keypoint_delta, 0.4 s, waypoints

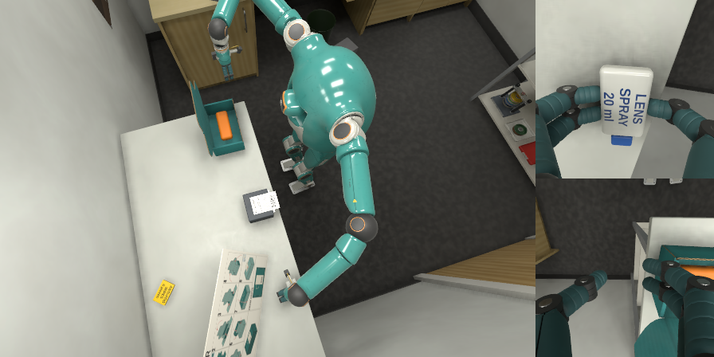R -202 980 810, -3 100 0, 35 1 -94, 39, tips 0 -28 145, 12 27 147, -12 27 147. L 94 1133 -134, 2 100 -5, 92 0 40, 40, tips 0 28 129, 12 -29 131, -12 -29 131. Base. Camera 1145, -1 96 29, 100 1 0

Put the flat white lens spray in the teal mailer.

R500500500499500505502500496t500500500i500500500m500500500 L500436501485500494513500506t500492497i500505499m500507498 B500500500
